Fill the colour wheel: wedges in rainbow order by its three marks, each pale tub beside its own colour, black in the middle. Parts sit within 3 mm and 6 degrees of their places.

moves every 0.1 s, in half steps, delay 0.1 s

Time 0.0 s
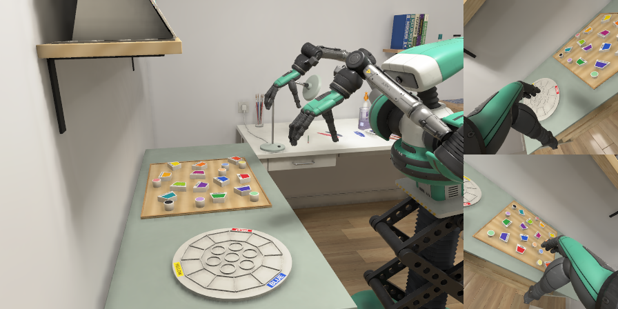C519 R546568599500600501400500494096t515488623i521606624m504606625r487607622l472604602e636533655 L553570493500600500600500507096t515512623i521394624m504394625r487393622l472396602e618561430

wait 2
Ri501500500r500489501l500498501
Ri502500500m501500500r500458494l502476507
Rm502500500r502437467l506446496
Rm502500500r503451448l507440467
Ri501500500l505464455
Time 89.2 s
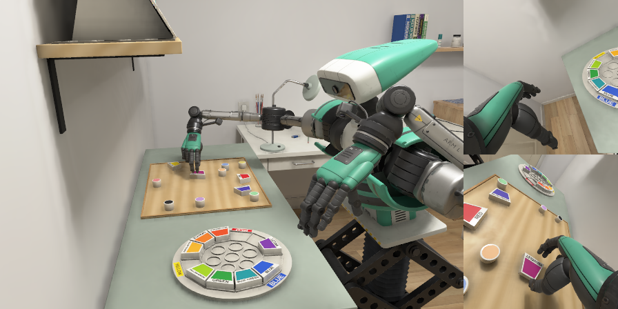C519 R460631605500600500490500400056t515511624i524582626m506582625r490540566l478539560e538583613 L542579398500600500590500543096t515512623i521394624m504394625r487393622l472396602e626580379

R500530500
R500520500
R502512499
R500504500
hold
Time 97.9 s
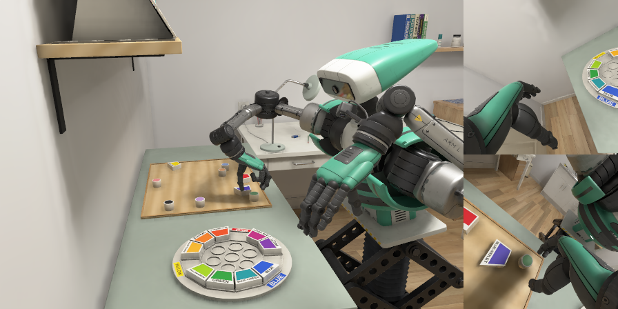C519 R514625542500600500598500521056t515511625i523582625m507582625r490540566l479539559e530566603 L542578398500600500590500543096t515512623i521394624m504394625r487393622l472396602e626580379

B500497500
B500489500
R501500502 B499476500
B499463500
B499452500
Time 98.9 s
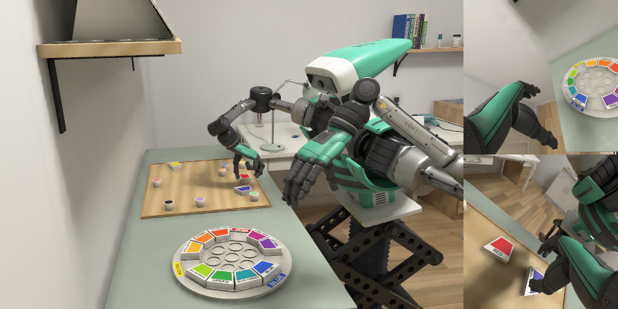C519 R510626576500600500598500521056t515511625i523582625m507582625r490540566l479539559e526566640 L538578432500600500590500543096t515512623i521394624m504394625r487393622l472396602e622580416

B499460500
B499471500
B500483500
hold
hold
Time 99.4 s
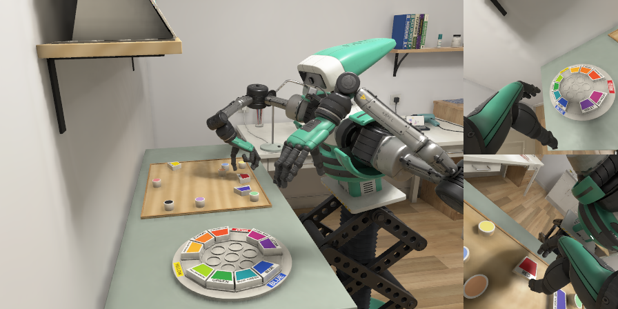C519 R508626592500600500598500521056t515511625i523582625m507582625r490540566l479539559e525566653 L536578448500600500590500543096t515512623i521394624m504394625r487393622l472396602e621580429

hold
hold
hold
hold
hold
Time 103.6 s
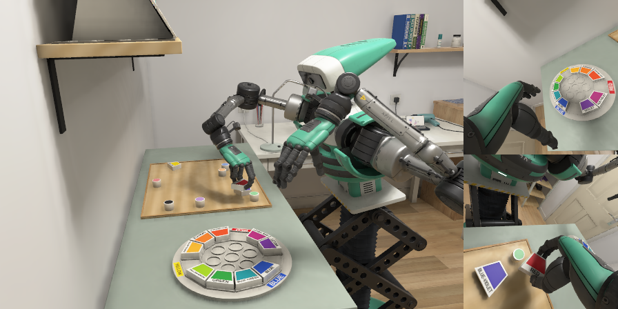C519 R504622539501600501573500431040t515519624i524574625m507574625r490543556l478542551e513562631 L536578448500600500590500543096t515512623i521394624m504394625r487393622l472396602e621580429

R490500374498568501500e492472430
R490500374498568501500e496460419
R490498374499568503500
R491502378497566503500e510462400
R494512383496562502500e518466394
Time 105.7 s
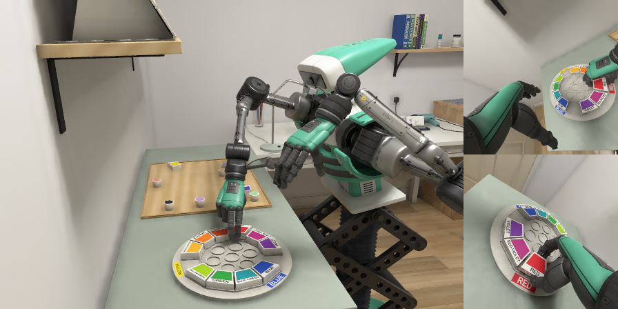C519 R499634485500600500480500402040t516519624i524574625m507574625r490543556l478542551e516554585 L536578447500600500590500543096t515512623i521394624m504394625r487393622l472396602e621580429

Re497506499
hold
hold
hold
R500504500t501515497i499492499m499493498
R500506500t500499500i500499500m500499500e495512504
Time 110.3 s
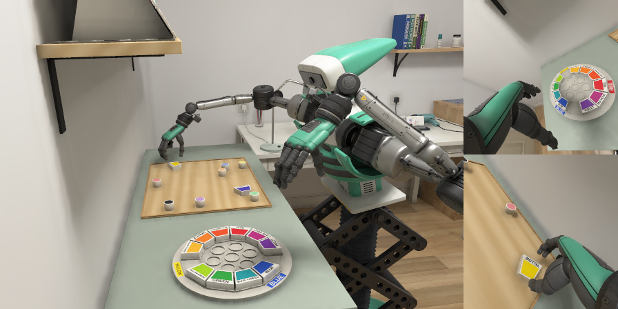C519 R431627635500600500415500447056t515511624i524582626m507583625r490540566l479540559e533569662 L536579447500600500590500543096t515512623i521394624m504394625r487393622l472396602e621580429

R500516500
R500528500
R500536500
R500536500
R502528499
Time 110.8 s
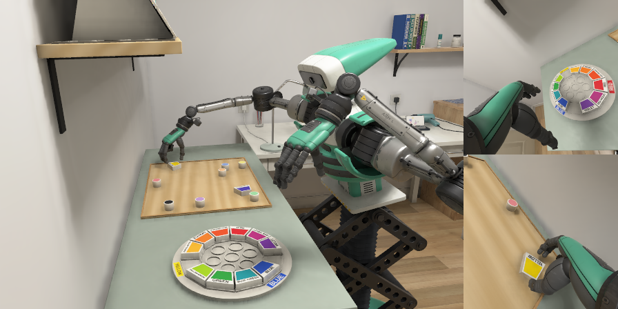C519 R431632635500600500415500447056t515511624i524582626m507583625r490540566l479540559e532571662 L536579447500600500590500543096t515512623i521394624m504394625r487393622l472396602e621580429

R502516499
hold
hold
R501500502
hold
Rt500503500i500497500m500497500
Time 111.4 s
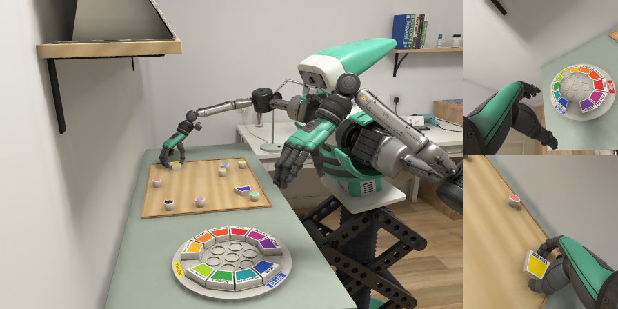C519 R431636635500600500415500447056t515511624i524582626m507583625r490540566l479540559e532573662 L536578447500600500590500543096t515512623i521394624m504394625r487393622l472396602e621580429

Rt500505500i500495500m500495500
Rt500505500i500495500m500495500
Rt500504500i500495500m500495500
Rt500504500i500495500m500495500
Rt500504500i500494500m500495500
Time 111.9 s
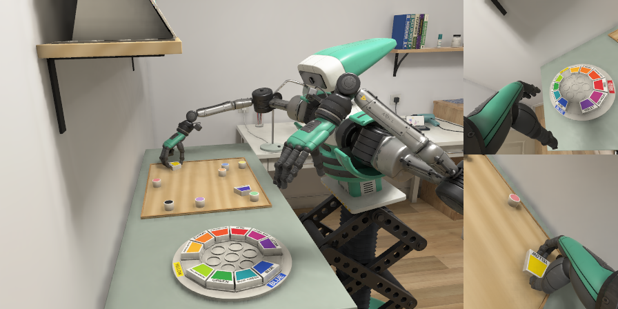C519 R431636635500600500415500447046t515516624i524576626m507577625r490540566l479540559e532573662 L536578447500600500590500543096t515512623i521394624m504394625r487393622l472396602e621580429

Rt500501500i500499500m500499500
Rt500511498i499495499m499496498r500500499l500500499
Rt501523495i499490498m499491497r500500497l500500497
Rt502530492i499486496m499487495
R500496500t503528493m500487496r500500497l501500498
R500480500t503529492i498484496m500485495r500500497l501501498
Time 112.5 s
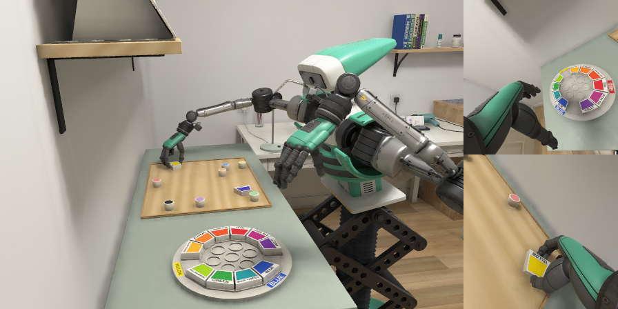C519 R431636635500600500415500447040t515518624i524573625m506574625r490540563l479540556e532573662 L536578448500600500590500543096t515512623i521394624m504394625r487393622l472396602e621580429

R501464497m500485496l501501498
R504454485r500500497l500500498
R508452468500502500500l500500498e505476502
R514452446500504500500r500501497l500500498e507468501
R519456427500504500500
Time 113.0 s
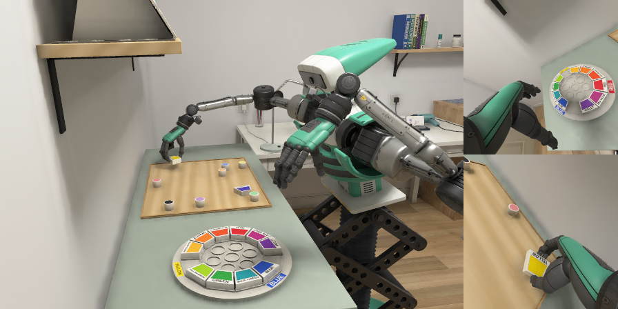C519 R433626629500600500414500449040t515518624i523573625m507574625r490540559l479540553e533568662 L536579448500600500590500543096t515512623i521394624m504394625r487393622l472396602e621580429

R526470402500506500500l500501498
R530488387500506500500r499501499
R532496377500506500500e483470477
R532498376500506500500e479468470
R533498375500508500500r500501499e473482468
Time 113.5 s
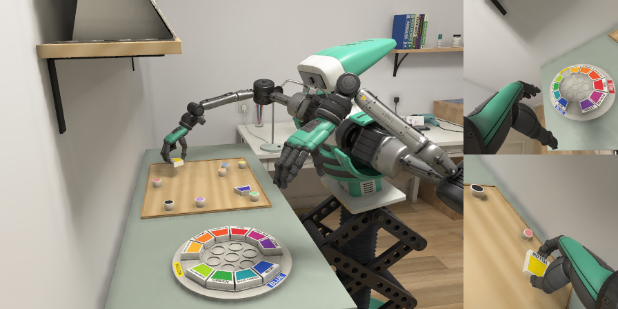C519 R439622605500600500412500452040t515518624i523573625m507574625r490542557l478541551e532563660 L536578448500600500590500543096t515512623i521394624m504394625r487393622l472396602e621580429

R533502375499508498500e468488461
R532500376497508499500e464482450
R532498376498506501500e464472441
R534500377500508500500
R534498377500508500500
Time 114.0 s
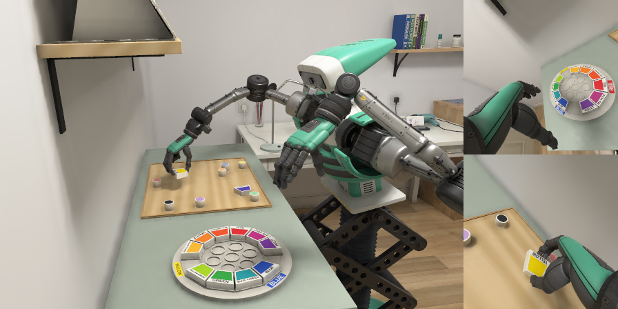C519 R448623571500600500409500459040t515518624i523573625m507574625r490542556l478541551e522556646 L536579448500600500590500543096t515512623i521394624m504394625r487393622l472396602e620580429

R533498375498508501500e463482418
R532500377498506501500e467482412
R532498377500506500500e472480403
R533498379499508498500
R530500392
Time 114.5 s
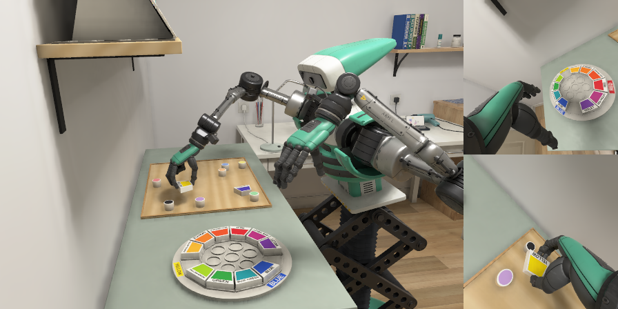C519 R456622539500600500406500465040t515518624i523573625m507574625r490542556l478541551e514551623 L536578447500600500590500543096t515512623i521394624m504394625r487393622l472396602e621580429

R523502412498506501500
R516510436
R512514458e497500458
R507514480e499500477
R501504493
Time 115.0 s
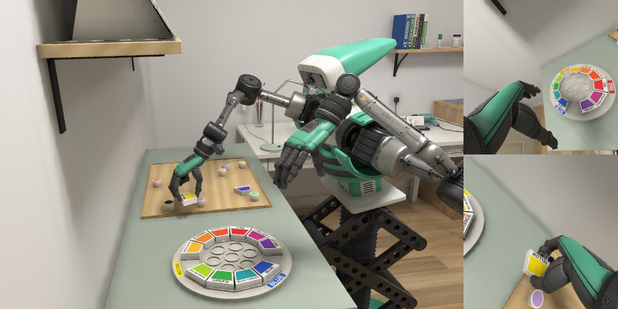C519 R460625524500600500406500467040t515518624i523573625m507574625r490542556l478541551e512552609 L536579447500600500590500543096t515512623i521394624m504394625r487393622l472396602e621580429

R500498500500502500500
hold
hold
B500502500
B500508500
B500517500
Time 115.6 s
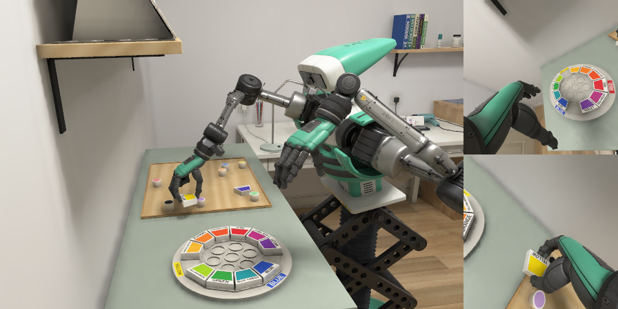C519 R460625524500600500405500468040t515518624i523573625m507574625r490542556l478541551e512552608 L536578447500600500590500543096t515512623i521394624m504394625r487393622l472396602e621580428

B500527500
B500536500
B501544499
B501550499
B501555499
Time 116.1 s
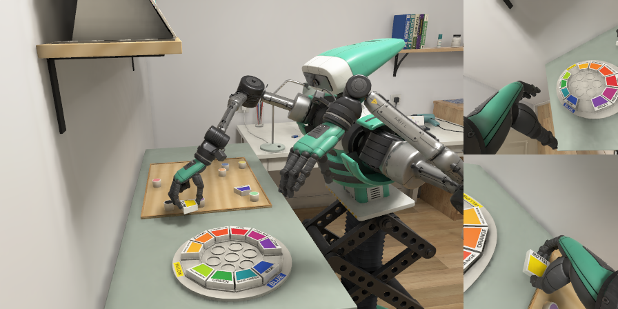C519 R462625507500600500405500468040t515518624i523573625m507574625r490542556l478541551e515552590 L538578431500600500590500543096t515512623i521394624m504394625r487393622l472396602e623580409

B500558500
B500559500
B500559500
B500557500
B501554499
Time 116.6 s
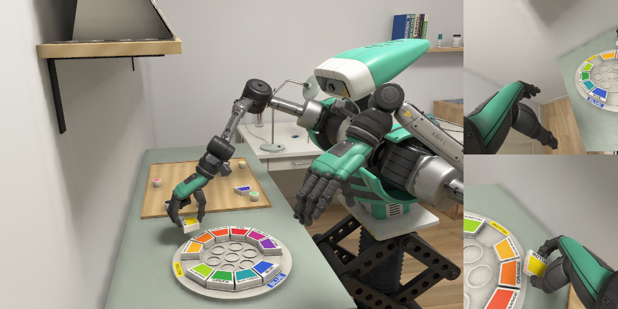C519 R466625478500600500405500468040t515518624i523573625m507574625r490542556l478541551e519552561 L542579401500600500590500543096t515512623i521394624m504394625r487393622l472396602e627580380

B501549499
B501544500
B500536500
B500527500
B500517500
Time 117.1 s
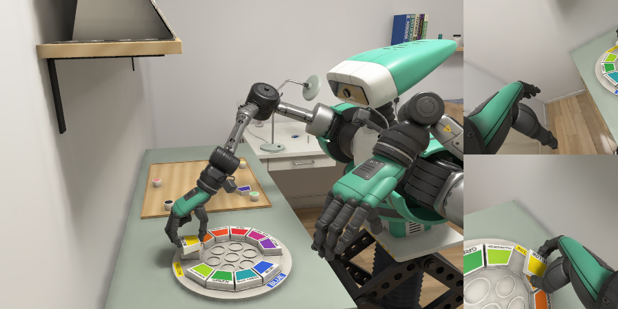C519 R469625456500600500405500468040t515518624i523573625m507574625r490542556l478541551e522552540 L545579379500600501591500542096t515512623i521394624m504394625r487393622l472396602e629580360

B500508500
hold
hold
hold
hold
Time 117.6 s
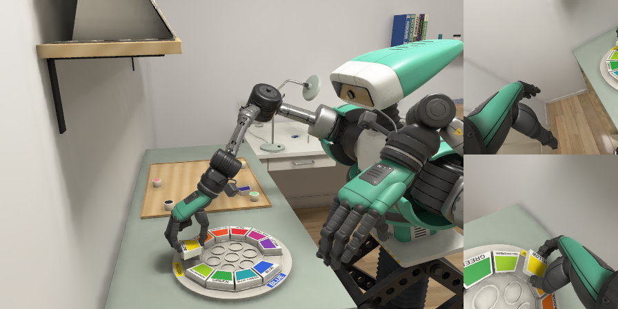C519 R469625454500600500405500468040t515518624i523573625m507574625r490542556l478541551e522552538 L545578377500600500591500542096t515512623i521394624m504394625r487393622l472396602e630580358

R501500497
hold
hold
hold
R504506494
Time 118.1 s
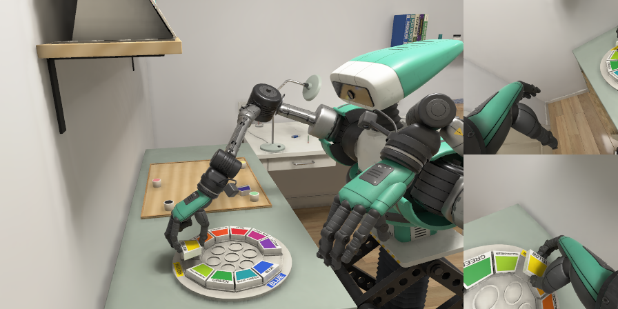C519 R469625453500600500405500468040t515518624i523573625m507574625r490542556l478541551e522553538 L545578377500600500591500542096t515512623i521394624m504394625r487393622l472396602e630580358

R506512489500502500500
R504518490
R501516497
R500510500
hold
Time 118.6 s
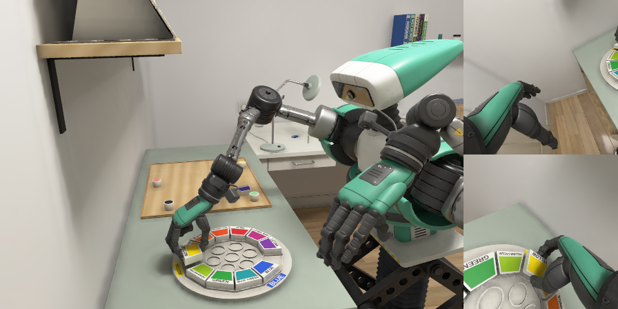C519 R470628452500600500405500469040t515518624i523573625m507574625r490542556l478541551e521554536 L545579376500600500591500542096t515512623i521394624m504394625r487393622l472396602e630580358

hold
hold
R502504499
R503510501
R503518501
R501522502e494518502
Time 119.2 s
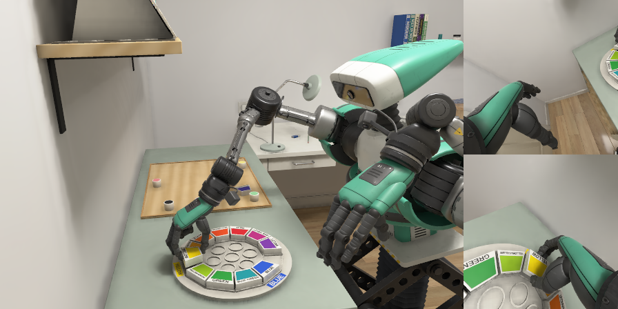C519 R470630452500600500405500469040t515518624i523573625m507574625r490542556l478541551e521555536 L545579376500600500591500542096t515512623i521394624m504394625r487393622l472396602e630580358

R500524500e492526501
R498520501e492526501
R500512500
Rt503529492i499485497m499485495r500501500
hold
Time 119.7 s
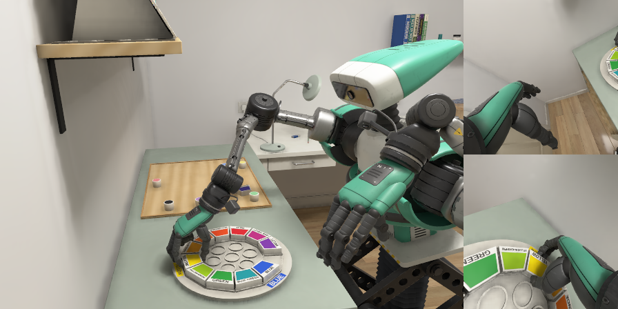C519 R470635452500600500405500469040t515518624i523573625m507573625r490542556l478541551e520559537 L545579377500600500591500542096t515512623i521394624m504394625r487393622l472396602e630580358

hold
R500504500t501515497i499492499m500492498
Rt499500500i499500500m501500500r500499500
Rt500499500i500501500m500501500
Rt500499500i500502500m500502500
R502496499t500499500i500502500m500502500
R502484499t500498500i500503500m500502500
R500466500t500494500i500507500m500506500r500500503l500500502
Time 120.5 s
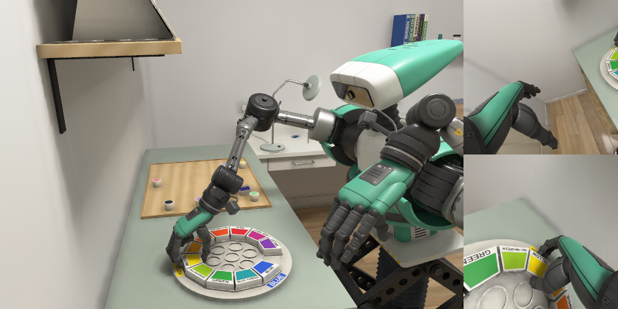C519 R470635451500600500405500469046t515515624i524576625m507576625r490542556l478541551e520559537 L545579376500600500591500542096t515512623i521394624m504394625r487393622l472396602e629580358

R502456504t500495500i500505500r500499504l500499503
R504450515500494500500t500497500r500497504l501498506
R509452531500486500500r500499505l500499504
R516462554500476500500t500501500r500500504l500500503e515478572
R522470573500468500500r500501503l500500502
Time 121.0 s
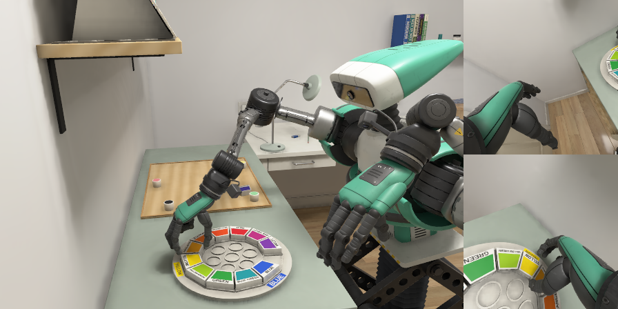C519 R471624456500600500407500463056t515511624i524582626m507582625r490540563l478540557e522554546 L545579376500600500591500542096t515512623i521394624m504394625r487393622l472396602e630580358

R529484599502460499500r500500502
R534494616502452499500r500500502l500500501
R538500625499448498500l500500501e557524639
R539500627499446498500e568530628
R540500624502446499500
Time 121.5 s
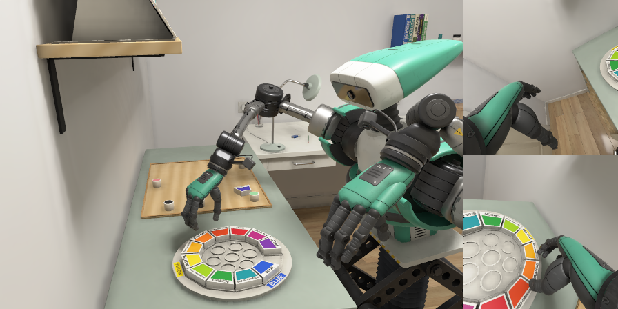C519 R480621482500600500428499431055t515512624i524582626m507582625r490540566l478540559e534558578 L545578377500600500591500542096t515512623i521394624m504394625r487393622l472396602e630580358

R540502624502446499500l501499501
R538500625501446497500
R539500627501446497500
R541500626501446497500
R540502624501446497500
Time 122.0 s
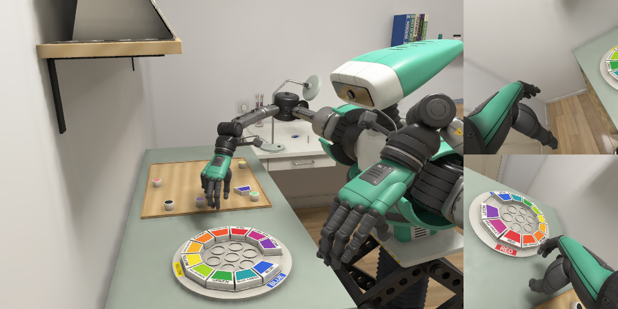C519 R489621510499600500462500408055t515512624i524582626m507582625r490540566l479539560e550568597 L545579377500600500591500542096t515512623i521394624m504394625r487393622l472396602e630580358

R538502625501446497500
R538502625502446499500
R539504627502446499500
R539510622501448497500
R534516610501454497500
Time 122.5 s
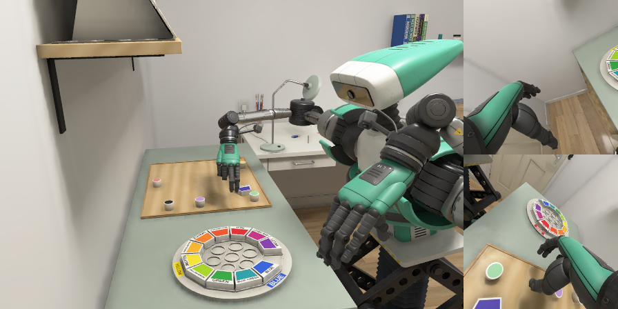C519 R499621541499600500507500400055t515512624i524582626m507582625r490540566l479539560e566575606 L545578377500600500591500542096t515512623i521394624m504394625r487393622l472396602e630580358

R528520590501460497500
R520524568503470497500
R515522546503480497500
R508516525
R502506510502496499500
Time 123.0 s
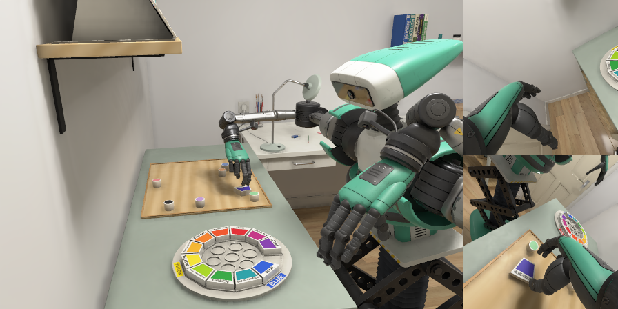C519 R506626562500600500538500407055t515512624i524582626m507582625r490540566l479539560e571578607 L545578377500600500591500542096t515512623i521394624m504394625r487393622l472396602e630580358

hold
hold
hold
R501512497
R503526497
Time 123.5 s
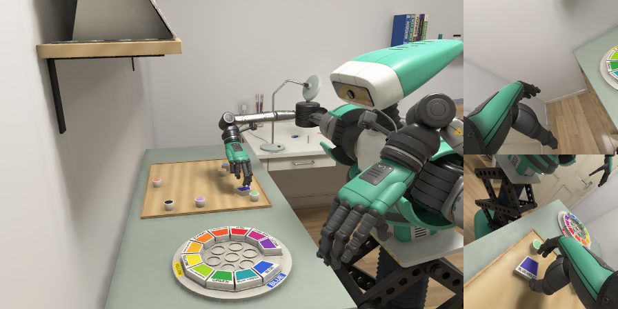C519 R506628562500600500538500408055t515512624i524582626m507582625r490540566l479539560e571578607 L545578377500600500591500542096t515512623i521394624m504394625r487393622l472396602e630580358

R501536497
R500536500
R500530500
R502522499
R500512500
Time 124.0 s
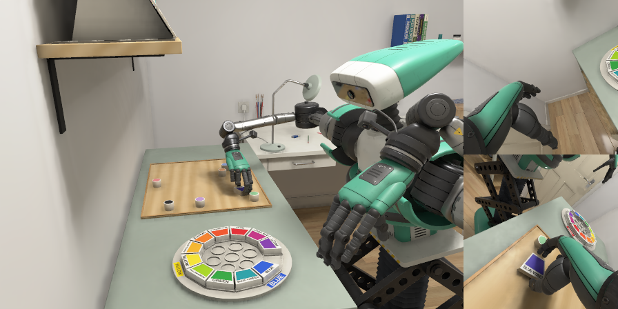C519 R506635562500600500539500408055t515512624i524582626m507582625r490540566l479539560e571578607 L545578377500600500591500542096t515512623i521394624m504394625r487393622l472396602e630580358

R500504500
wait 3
Rt500503500i500497500m500497500
Rt500505500i500495500m500495500
Rt500505500i500495500m500495500
Rt500504500i500495500m500495500
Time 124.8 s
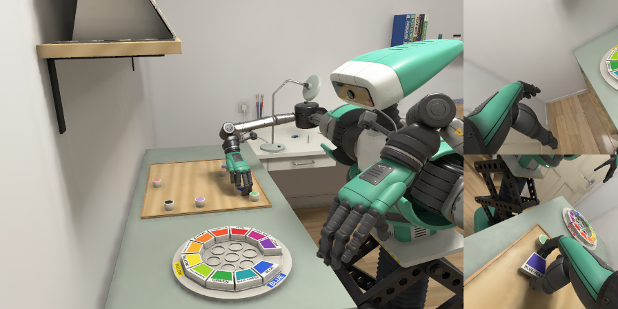C519 R506636562500600500539500408048t515515624i524578626m507578625r490540566l479539560e571578607 L545578377500600500591500542096t515512623i521394624m504394625r487393622l472396602e630580358

Rt500504500i500495500m500495500
Rt500499500i500495500m500495500
Rt500505499i500498499m499498499
Rt501518497i499494499m499494498r500500497l500500498
Rt502529493i499489497m499490496
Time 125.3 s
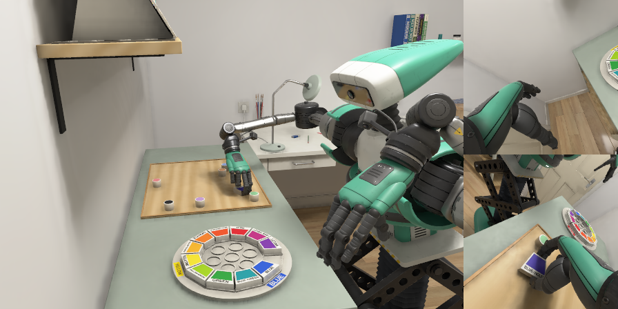C519 R506636562500600500539500408042t515517624i524574625m506574625r490540565l479539559e571578607 L545578377500600500591500542096t515512623i521394624m504394625r487393622l472396602e630580358

Rt503529493i499487497m500488496r500500497l501500497
R500496500t502529493i499484497m500485496r500500497
R500482500r500500497l501501497
R501464497r500500497
R498454486500506500500t503529492r500500497l500500498
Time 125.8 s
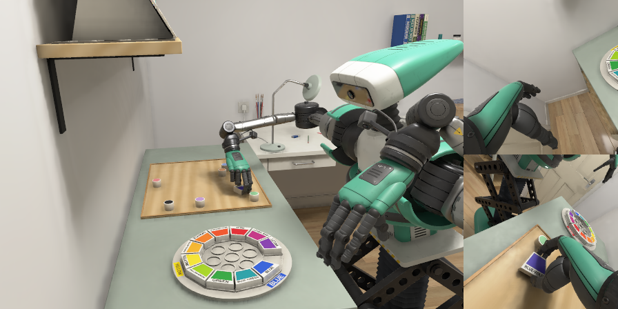C519 R506633562500600500538500408040t515518624i524573626m507574625r490540560l480540555e571578607 L545578377500600500591500542096t515512623i521394624m504394625r487393622l472396602e630580358

R492452471500516500500l500500498
R485454450500528500500r500501497l500500498
R483458429500538500500
R478472407498550501500
R476486393498560501500r499501499l500501499
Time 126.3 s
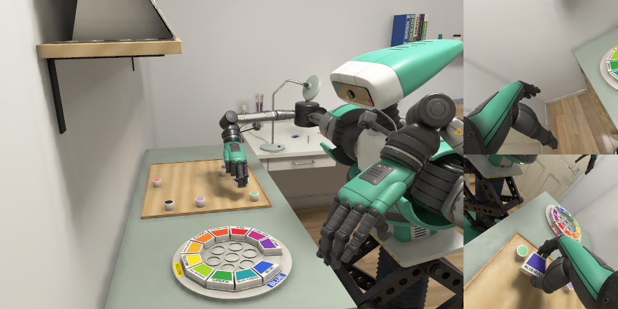C519 R502623548500600501513501401040t515518624i524573626m507574625r491541557l479540552e570577607 L545578377500600500591500542096t515512623i521394624m504394625r487393622l472396602e630580358

R478496383498566501500
R482498382500566500500
R489500383500566500500r500502499l500501499e462486488
R494500385498566501500e455480480
R503500386499566503500
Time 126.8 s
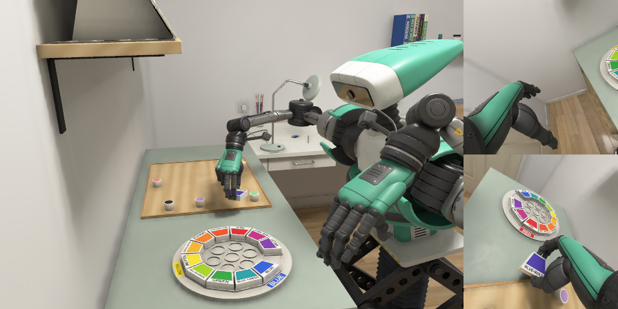C519 R498623522501600501463502407040t515518624i524573626m507574625r490543556l478541551e564576605 L545578377500600500591500542096t515512623i521394624m504394625r487393622l472396602e630580358

R511500384499566503500
R519500386499566503500
R526500387499566503500
R533500388498566501500e395462401
R540498389498566501500e395458375
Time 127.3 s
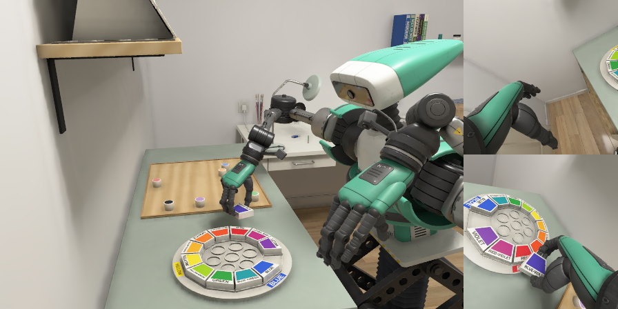C519 R503623491501600501415501447040t515518624i524573626m507574625r490543556l478541551e539567588 L545578377500600500591500542096t515512623i521394624m504394625r487393622l472396602e629580358

R547498391498568501500e402456346
R554498392499566503500
R557510399500564500500
R554516407500558500500
R547518421500548500500
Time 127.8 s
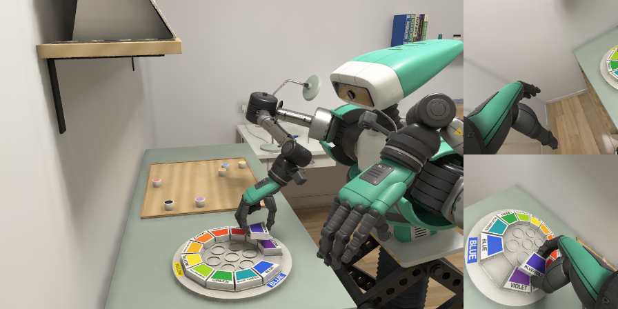C519 R514624467500600500400500495040t515518624i524573626m507574625r490543556l478541551e522560555 L545579376500600500591500542096t515512623i521394624m504394625r487393622l472396602e630580358

R539518440500536500500e493508388
R527516460500524500500e501504426
R517516478500516500500
R507510491
R503506497
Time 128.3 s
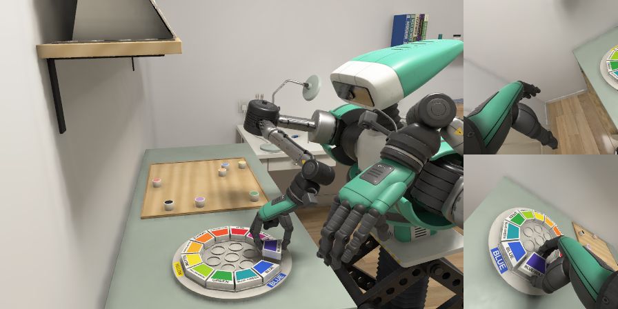C519 R522628455500600501402500520040t515518624i524573626m507574625r490543556l478541551e519563528 L545578376500600500591500542096t515512623i521394624m504394625r487393622l472396602e630580358

hold
hold
hold
R498502501498502501500
R498508501
R498520501
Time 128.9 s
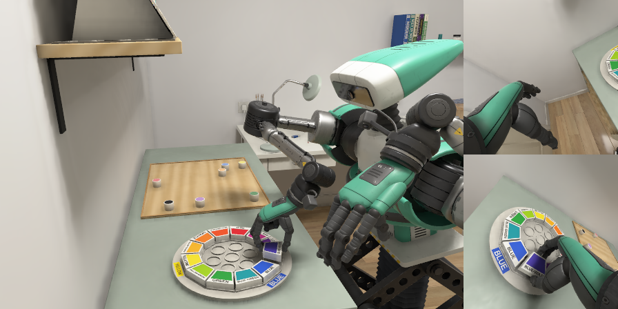C519 R521629455499600500402500521040t515518624i524573626m507574625r490543556l478541551e519563528 L545579376500600500591500542096t515512623i521394624m504394625r487393622l472396602e630580358

R500526500
R500526500
R500520500t504529492i498485496
R500512500
hold
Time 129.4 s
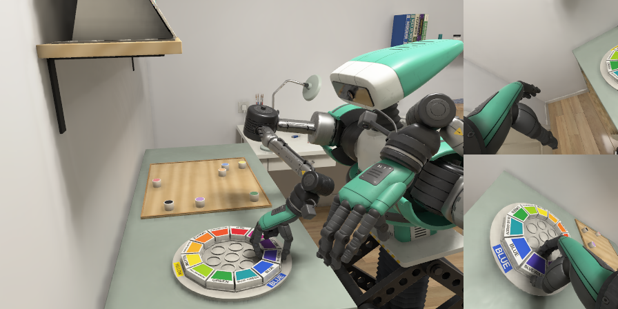C519 R521635455499600500402500521040t515518624i524573625m507574625r490543556l478541551e519566527 L545578376500600500591500542096t515512623i521394624m504394625r487393622l472396602e630580358

hold
R500504500t502515497i499492499m500493498
Rt500499500i500499500m500499500
Ri500501500m500501500
Rt500499500i500502500m500502500
R500496500t500499500i500502500m500502500
R500484500t500498500i500503500m500503500
R501466502t500494500i500507500m500506500r500498504l500500502
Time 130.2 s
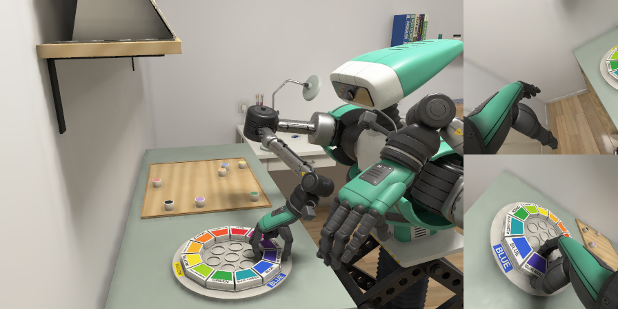C519 R521635455500600500402500521046t515515624i524576626m507576626r490543556l478541551e519566528 L545579376500600500591500542096t515512623i521394624m504394625r487393622l472396602e630580358

R501454502t500495500i500505500r500499503l500499503
R501444502t500498500i500503500r500498507l501498506
R502444499r500499504l500499504e506472504
R502462499r500500504l500500503e504478505
R500484500r500500502l500500502
